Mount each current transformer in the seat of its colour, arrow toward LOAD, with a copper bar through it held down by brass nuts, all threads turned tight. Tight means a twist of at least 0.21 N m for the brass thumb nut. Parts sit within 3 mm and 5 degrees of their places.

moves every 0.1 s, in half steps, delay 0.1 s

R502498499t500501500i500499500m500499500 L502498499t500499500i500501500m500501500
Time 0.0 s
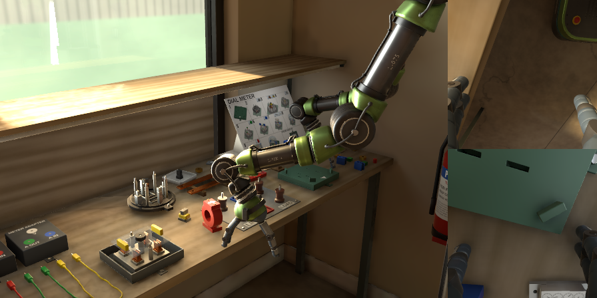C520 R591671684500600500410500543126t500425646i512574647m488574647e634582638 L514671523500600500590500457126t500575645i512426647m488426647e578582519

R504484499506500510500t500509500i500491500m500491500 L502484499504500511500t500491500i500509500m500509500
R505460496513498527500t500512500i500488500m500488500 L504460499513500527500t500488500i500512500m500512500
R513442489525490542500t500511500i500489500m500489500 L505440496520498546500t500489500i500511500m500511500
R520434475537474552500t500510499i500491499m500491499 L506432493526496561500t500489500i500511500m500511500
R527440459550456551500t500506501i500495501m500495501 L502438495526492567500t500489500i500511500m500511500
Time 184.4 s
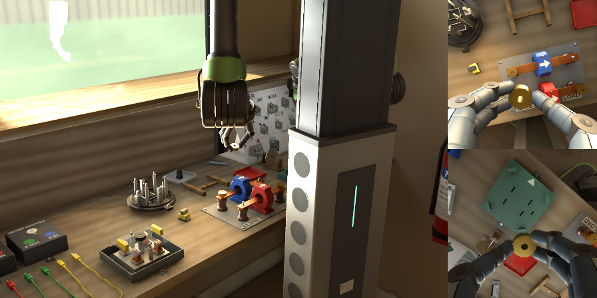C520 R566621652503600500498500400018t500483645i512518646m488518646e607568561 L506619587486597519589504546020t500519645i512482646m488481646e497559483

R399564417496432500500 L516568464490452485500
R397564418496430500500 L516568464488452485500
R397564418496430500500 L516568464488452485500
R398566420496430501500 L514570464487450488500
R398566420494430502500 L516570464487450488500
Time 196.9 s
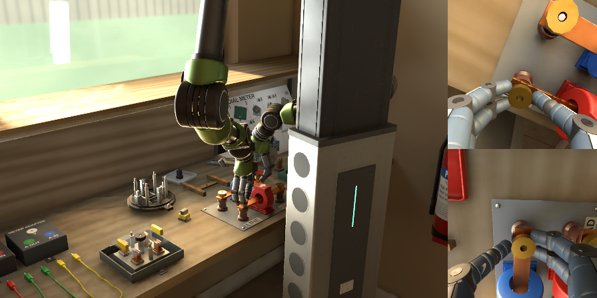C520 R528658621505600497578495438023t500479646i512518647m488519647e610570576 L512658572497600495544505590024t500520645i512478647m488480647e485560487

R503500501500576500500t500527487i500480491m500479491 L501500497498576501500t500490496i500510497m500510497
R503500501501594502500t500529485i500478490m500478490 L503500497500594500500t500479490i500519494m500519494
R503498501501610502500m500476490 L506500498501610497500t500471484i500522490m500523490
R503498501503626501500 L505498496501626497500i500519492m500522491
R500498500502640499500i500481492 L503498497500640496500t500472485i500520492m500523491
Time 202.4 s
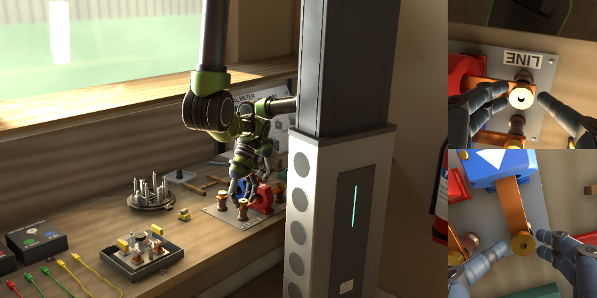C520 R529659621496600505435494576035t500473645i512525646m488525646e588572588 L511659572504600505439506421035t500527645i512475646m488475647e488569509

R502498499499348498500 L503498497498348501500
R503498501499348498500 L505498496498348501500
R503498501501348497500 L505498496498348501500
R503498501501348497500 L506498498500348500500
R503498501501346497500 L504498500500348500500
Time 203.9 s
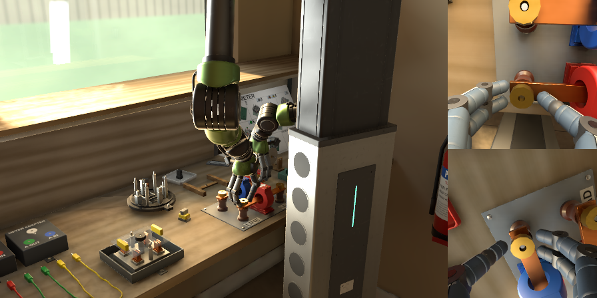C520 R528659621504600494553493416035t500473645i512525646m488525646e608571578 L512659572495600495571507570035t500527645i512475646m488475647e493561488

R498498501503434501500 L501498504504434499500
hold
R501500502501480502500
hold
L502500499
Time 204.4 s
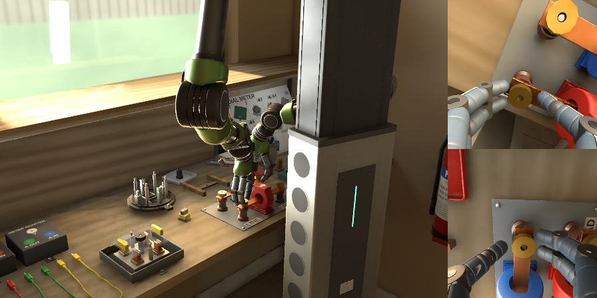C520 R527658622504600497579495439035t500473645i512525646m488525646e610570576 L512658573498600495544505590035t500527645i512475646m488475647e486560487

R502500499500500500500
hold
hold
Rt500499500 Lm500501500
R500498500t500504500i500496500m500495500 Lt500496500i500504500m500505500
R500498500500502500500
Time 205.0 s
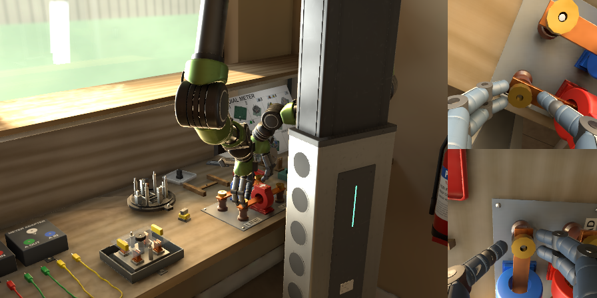C520 R528659622504600497579495439035t500473645i512525646m488525646e610570576 L512658572498600495543505590035t500527645i512475646m488475647e486560487

Ri500496500 Li500504500m500505500
Rt500504500i500496500m500495500 L502500499500502500500t500496500i500504500m500505500
R500500500500502500500i500496500m500495500 Li500504501m500505500
R502500499500506500500t500503500i500496500m500499500 L500500500500506500500t500496501i500499501m500500499
R502500499500526500500t500499501i500496501m500501500 L500500500498526501500t500497501i500499500m500499500
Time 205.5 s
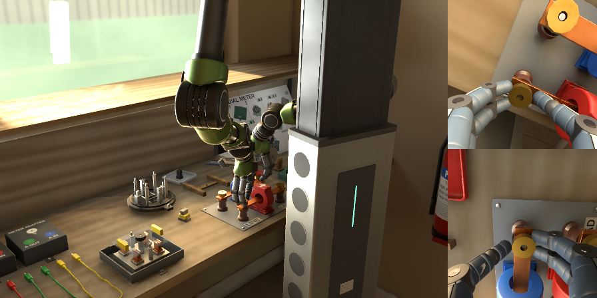C520 R528658622504600497579495439024t500478645i512520646m488520647e610570576 L512658572498600495544505590024t500521645i512480647m488480647e486560487

R502500499500548500500t500504499i500497499m500495498 L502500499498548501500t500496499i500506498m500505499
R503500501500576500500t500516494i500489496m500486495 L501500497498576501500t500485493i500515495m500515495
R503500501500594500500t500518493i500489495m500485495 L504500499500594500500t500475487i500523491m500523491
R501500502502610499500t500520491i500487495m500483494 L504500499501610497500t500472485i500523490m500523490
R503498501503626501500i500488495 L506498498501628497500
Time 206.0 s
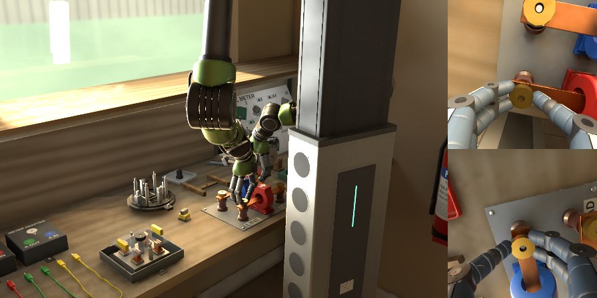C520 R528659621503600495554494416019t500480644i512515646m488518646e609571577 L512659572495600495570507571019t500519645i512482646m488484646e492561487

R503498501503640501500m500483494 L504498499501640497500i500522491
R503498501503648501500 L503498497501650497500
R503498501502652499500 L503498497499652496500
R503498501502654499500t500521491i500485494m500480492 L501498497497652497500
R503498501501654497500t500523489i500482493m500477491 L501498497497652499500
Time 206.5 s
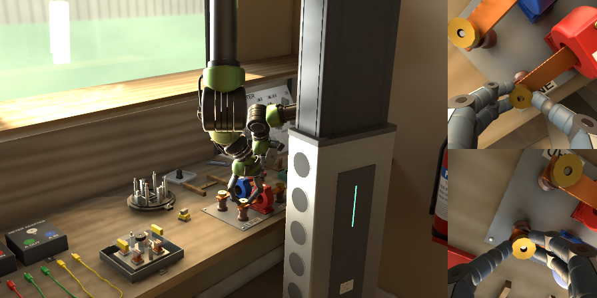C520 R528659621498600494467494406019t500481644i512516646m488519646e600572582 L512659572494600501599507487018t500518644i512482646m488484646e497565495

R503498501501654497500t500526487i500480491m500475489 L499498498497652499500
R503498501501652497500 L499498498497652499500
R502498499499652498500 L499498498497652499500
R503498501499652498500t500525488 L499498498498652501500
R503498501499654498500 L497498499498652501500
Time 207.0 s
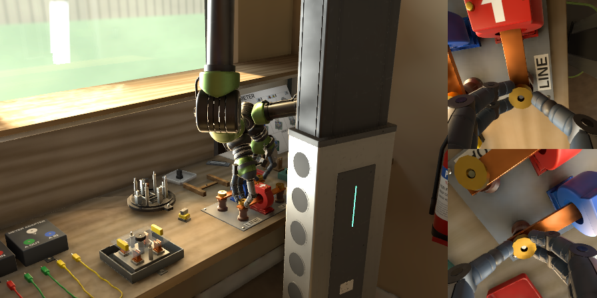C520 R528659621494600499402494479018t500482644i512516646m488519646e589572586 L512659571498600506540506409018t500518644i512482646m488484646e494568506

R502498499499654498500 L498498501496652501500
R502498499500654500500 L498498501496652501500
R503498501498654501500 L498498501499652503500
R503498501498654501500 L499498503499652503500
R503498501498654501500 L499498503499652503500
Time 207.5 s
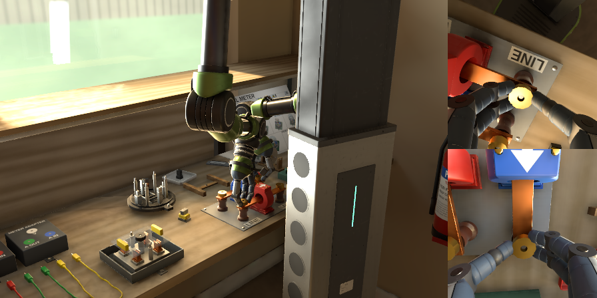C520 R528659620496600505431494572018t500482644i512516646m488518646e587571588 L511659571504600505443506418018t500518644i512482646m488484646e489569510

R503498501498656501500 L499498503499654503500
R503498501499656503500 L501498504499654503500
R503498501499656503500 L501498504499654503500
R503498501499656503500 L501498504501652502500
R504498500500656504500 L501498504501652502500
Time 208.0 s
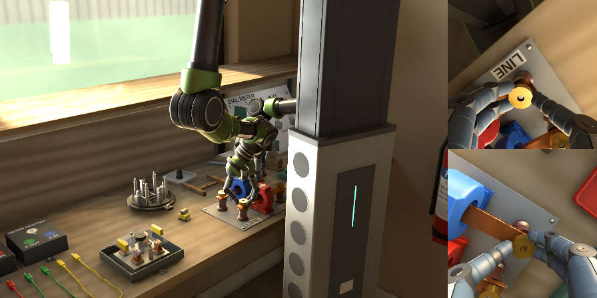C520 R527659621503600506526493596018t500481644i512515645m488518646e594572584 L511659572506600499400506507018t500518644i512482646m488484646e481567506

R504498500500656504500 L503498503501652502500t500474487i500524490
R504498500501656504500 L503498503501652502500
R504498500501648504500 L505498502502646499500
R504498499501628504500 L504498500502628499500
R504498499502610506500 L504498500504608499500
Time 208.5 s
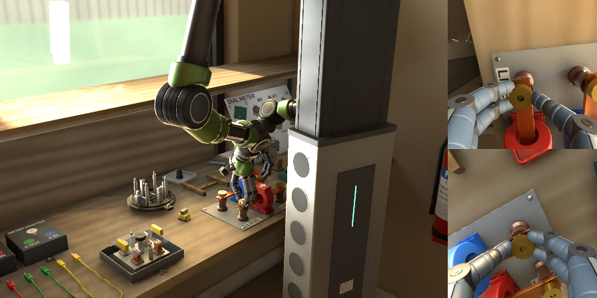C520 R527659621508600502596492527018t500481644i512515645m488518646e604571576 L511659572502600493454507589018t500518644i512482646m488484646e474563498

R502498499502594506500 L504498500504592499500
R502498499502570506500 L503498501504566499500
R499498498501542504500 L503498501504540499500
hold
R499498498
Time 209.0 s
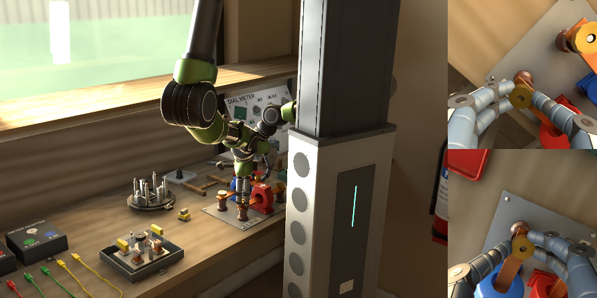C520 R528659622506600498595494468018t500481644i512515645m488518646e609570575 L512659572499600494512506599018t500518644i512482646m488484646e479560490

hold
hold
Rt500523490i500485494m500479492 Lt500478490i500520492m500519493
R499498498501494502500t500510497i500493498m500491497 L503498501500494500500t500490496i500509497m500508497
R501498497501476502500t500499500i500501500m500501500 L500498500500474500500t500501500i500499500m500499500
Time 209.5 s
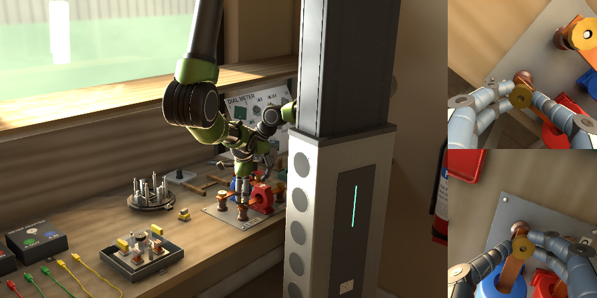C520 R528659622506600498594494465018t500481644i512515646m488518646e609570575 L512659572499600494515506599018t500518644i512482646m488483646e479560489

R500498496501452502500t500498500i500502500m500502500 L500498500500450500500t500502500i500499500m500498500
R500498496500422500500t500498500i500502500m500503500 L500498500500422500500t500503500i500498500m500498500
R499498496500400500500t500497500i500503500m500504500 L498498501501400502500t500503500i500497500m500497500
R499498496499380503500i500503500 L496498501503380501500t500505500i500495500m500494500
R499498496499366503500t500499499 L496498501503366501500t500505501
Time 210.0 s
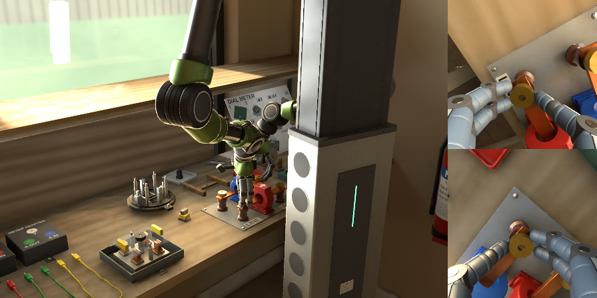C520 R528659621507600501600493506027t500475645i512518646m488522646e607571575 L512659572502600493474507596027t500523644i512478647m488480646e475561493

R499498498497356503500 L498498501503356501500t500503501
R499498498499350503500t500501500i500504500m500502500 L500498500501350504500
R501498497496348501500t500499501i500505500m500502500 L499498498501348502500m500499500
R501496497498348501500m500502500 L499498498499346503500
R504496499497348499500i500503501 L500500496499346503500
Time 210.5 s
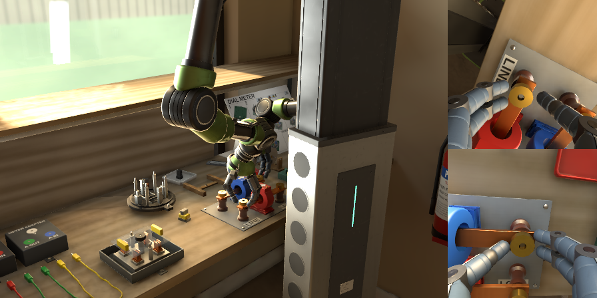C520 R528659621503600506551493586032t500475645i512523646m488524646e599572580 L511659572506600499406506532035t500527645i512475647m488475646e477565503

R504496499497346499500t500499501 L502498495499346503500
R504498499497346499500 L502498495499348503500
R504498499497348499500 L502498495498348501500
R504498499499348496500 L502498495498348501500
R504498499499348496500 L502498495498348501500
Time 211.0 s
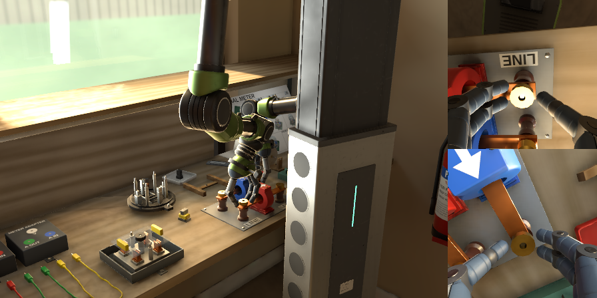C520 R528659621497600506452494588035t500474646i512526647m488525647e589572587 L511659572504600504424506435035t500527645i512475647m488475646e486569509

R503498501499348498500 L503498497498348501500
R503498501499348498500 L504500499500348500500
R503498501499348498500 L504500499500348500500
R503498501499348498500 L506498498500348500500
R503498501501346497500 L506498498500348500500
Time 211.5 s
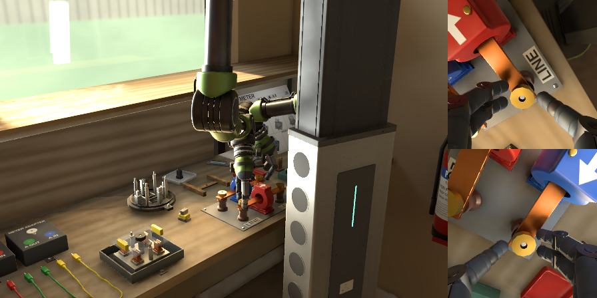C520 R528659621494600500400494505035t500474646i512526647m488525647e587571588 L512659572499600506516506401035t500527645i512475647m488475646e492569508

R503498501501346497500 L504498499499348498500
R502498499501346497500 L504498499499346498500
R500498500502348499500 L503498501499346498500
R500498500502348499500 L503498501500346500500
R500498500502348499500 L503498501500348500500
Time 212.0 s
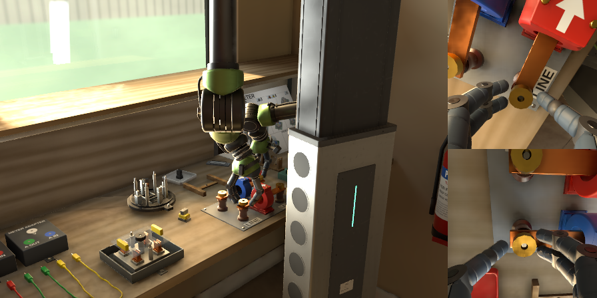C520 R528659622497600495445494417035t500474646i512526647m488525647e595572584 L512659572495600502593506463035t500527645i512475647m488475646e497567500

R500498500502348499500 L501498502502348499500
R500498500500348500500 L500498500502348499500
R498498501501360502500 L498498501502360499500
R498498501501380502500 L500498500503382501500
R498498501501400504500 L501498502504402500500
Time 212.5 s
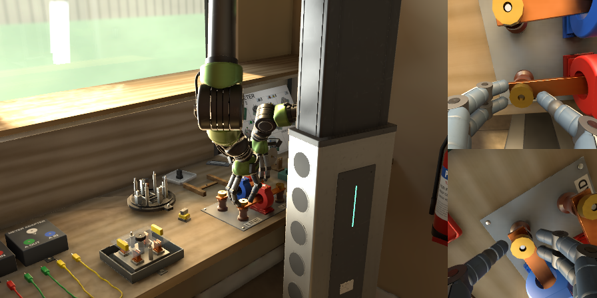C520 R528659621504600494540493409035t500474646i512526647m488525647e607571579 L512659572495600495581507559035t500527645i512475647m488475646e495562489

R498498501501414504500 L501498504504414500500
R498498501501434504500 L501498504504434499500
R499498503
hold
L503500501
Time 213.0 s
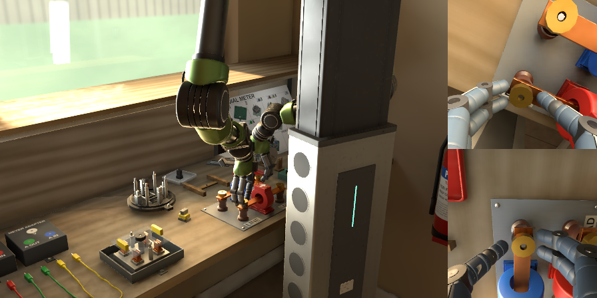C520 R527658622504600497578495438035t500474646i512526647m488525647e610570576 L512658572497600495544506589035t500527645i512475647m488475646e486560487

hold
L502500499500498500500
hold
hold
hold
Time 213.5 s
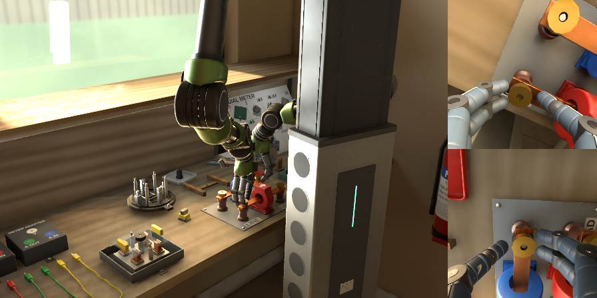C520 R528658622504600497579495439035t500474646i512526647m488525647e610570576 L512658572498600495543505590035t500527645i512475647m488475646e485560487

Rt500501500i500498500m500499500 Li500501500
Rt500505500i500494500m500495500 L500500500500502500500t500496500i500505500m500504500
Rt500505500
Rt500505500i500494500m500495500 Lt500496500i500505500m500504500
R500500500500502500500t500505500i500494500m500495500 L502500499500502500500t500496500i500505500m500504500
Rt500501500i500494500m500495500 Lt500496500i500505500m500505500
R502500499502506499500t500505498i500495498m500496499 L502500499500506500500t500496500i500501500m500499500
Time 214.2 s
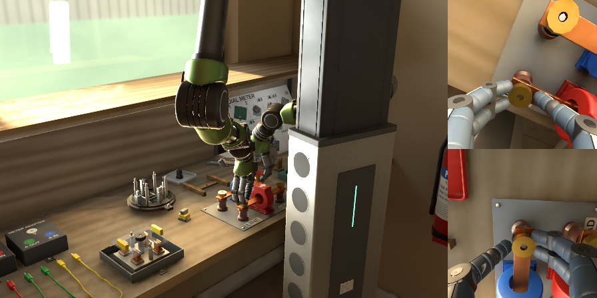C520 R528658622504600497579495439024t500479646i512519647m488520647e610570576 L512658572498600495543505590026t500522645i512480647m488478647e486560487

R502500499500526500500t500517493i500487495m500488496 L500500500500526500500t500496500m500499500
R502500499500550500500t500527487i500479491m500480492 L500500500500550500500t500490496i500510496m500509497
R503500501500576500500t500530484i500477489m500478490 L501500497500576500500t500480491i500519493m500518494
R503498501500594500500m500478490 L503500497500594500500t500472485i500525489m500524490
R502498499502610499500i500478490m500477490 L506498498502610499500i500522490
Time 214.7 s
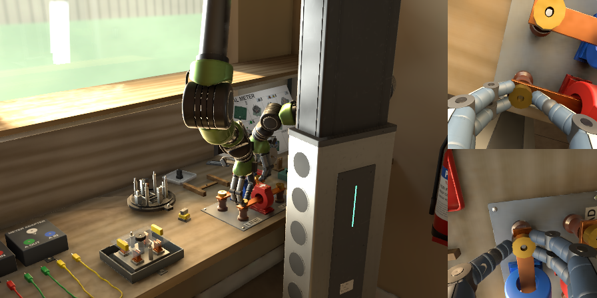C520 R528659622504600495565494424019t500481644i512517646m488518646e610570577 L512659572496600495561506579020t500519645i512483646m488481646e490560487

R502498499503626501500t500528486 L505498496501626497500i500522491
R500498500504640500500 L505498496499640498500
R500498500504650500500 L504498494499648496500m500523491
R500498500504654499500 L502498495499652498500
R500498500502654499500 L500498496497652497500
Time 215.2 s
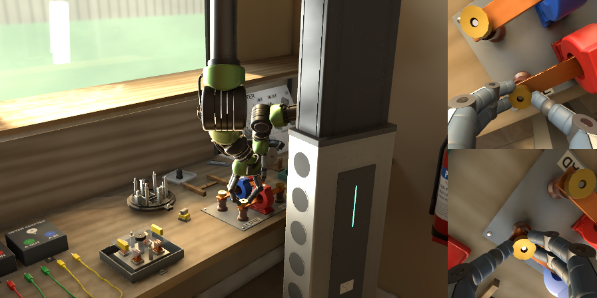C520 R529659621499600494487494401017t500482644i512515646m488519646e603571581 L512659572493600500599507508018t500518644i512483646m488481646e497564493

R500498500502654499500t500526487i500480491m500475489 L500498494497654499500
R501498502501654497500 L498498494497652499500
R501498502501654497500 L498498494497652499500
R501498502499654498500 L497498497496652500500
R501498502499654498500 L497498497496652501500
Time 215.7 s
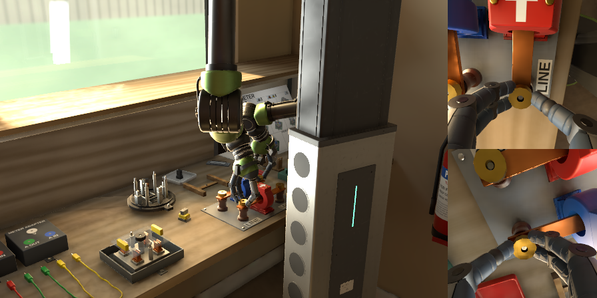C520 R529659620494600498409494460017t500483644i512515646m488519646e591572585 L512659571497600506558507419018t500518644i512483646m488481646e495568504

R501498502499654498500 L496498500496652501500
R501498502499654498500 L496498500498652501500
R503498503499654498500 L496498501498652501500
R503498503497654499500 L496498501499652503500
R503498503497656499500 L497498503499652503500
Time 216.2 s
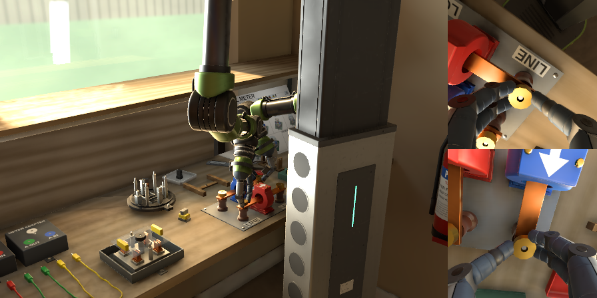C520 R528659620495600504418493557018t500482644i512515646m488519646e586571588 L512659571503600505460506408018t500518644i512483646m488481646e490569509

R503498503497656499500 L498498505501652502500
R505498502497656499500 L498498505501654502500
R505498502498654501500 L500498506501654502500
R504498500498654501500 L500498506501654502500
R504498500499656503500 L503498507501654502500
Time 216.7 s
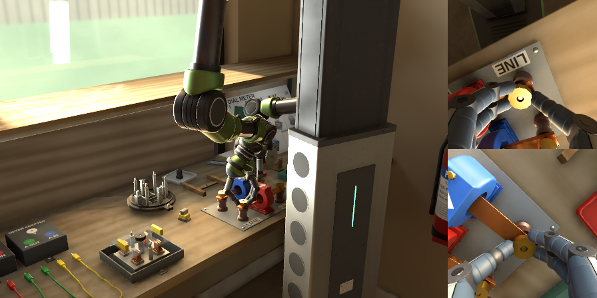C520 R527659621501600506506494600018t500482644i512515646m488519646e592572586 L511659571506600500401506486018t500517644i512483646m488481646e483568507

R506498500499656503500 L503498507503654501500
R506498500499656503500 L505498507503654501500
R506498500499654503500 L506498504504654499500
R506498498499646503500 L508498503504646499500
R506498498501628504500 L507498502504628499500
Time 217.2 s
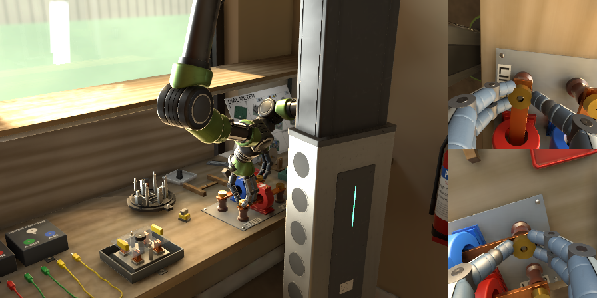C520 R527659622506600503589493545017t500482644i512515646m488519646e602571578 L511659572503600494437507578018t500517644i512483646m488481646e475564500

R506498498501610504500t500526488m500475488 L507498502504610499500
R505498496501596504500 L506498500504594499500
R503498497501570504500 L507496502504568499500
R500498496501542504500
hold
